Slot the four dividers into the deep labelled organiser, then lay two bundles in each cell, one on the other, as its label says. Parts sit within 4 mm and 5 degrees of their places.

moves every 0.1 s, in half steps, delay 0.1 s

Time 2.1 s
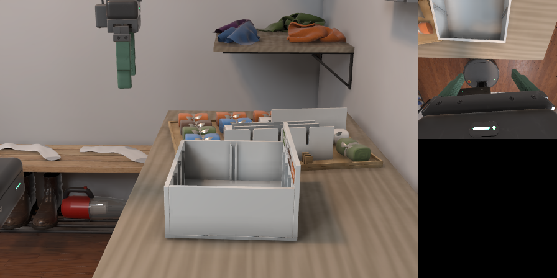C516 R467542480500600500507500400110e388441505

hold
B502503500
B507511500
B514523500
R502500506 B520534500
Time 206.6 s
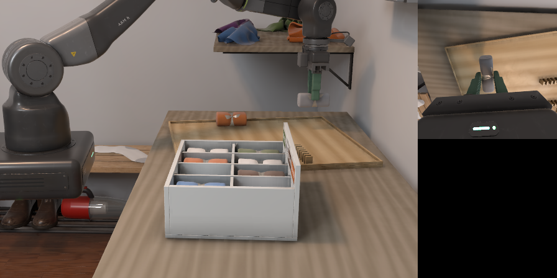C516 R570578621500600500507500400028e484490599

R451480408500502500500
R447492403498504501500
R446498404
R446496404500502500500
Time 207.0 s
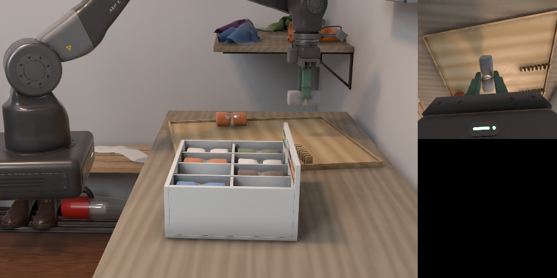C516 R559576601500600500505500400028e477475587

R446496404500504500500
R446496404
R448498405498502501500
R448498405
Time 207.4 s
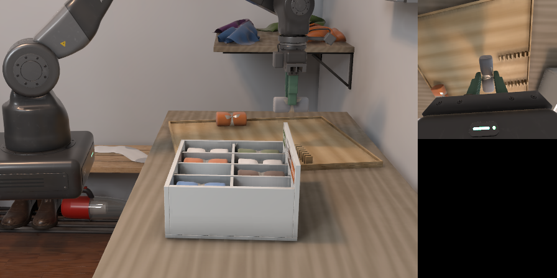C516 R548575579500600500503500400028e470466577

R446498404500504500500
R446496404
R446496406
R448498405498502501500
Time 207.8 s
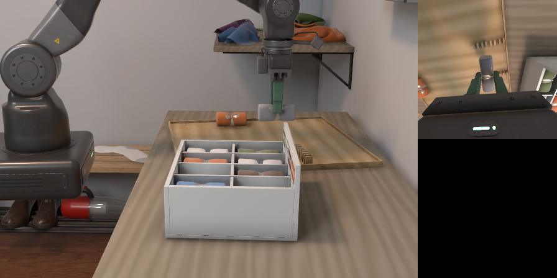C516 R536575558501600501502501400028e463459566

R448498405498504501500
R446498406
R446496406500502500500
R446496406500504500500
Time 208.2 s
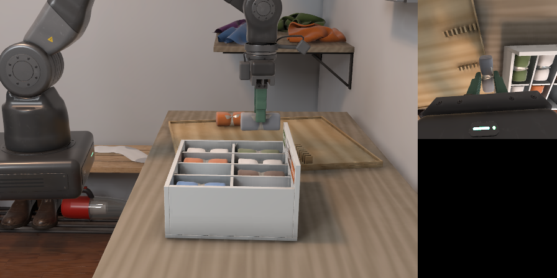C516 R525575537500600501499501400028e457456557

R448498405498504501500
R446498406
R446496406498502501500
R446496406500504500500
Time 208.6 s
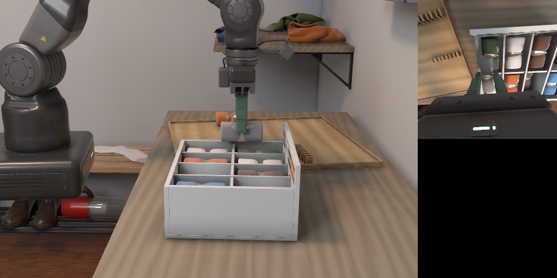C516 R514574516500600500497500400028e452454547

R446498406
R447498408498502501500
R451498415498502501500
R458498423498504501500
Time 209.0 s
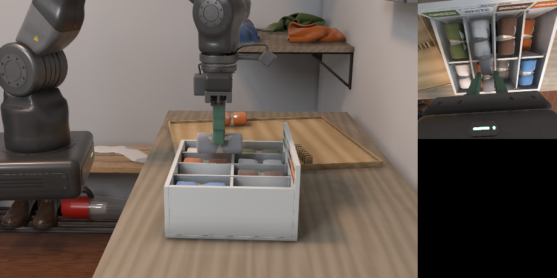C516 R503574495501600501495501400028e449453538

R469498445
R480498468
R490498486
R496498495
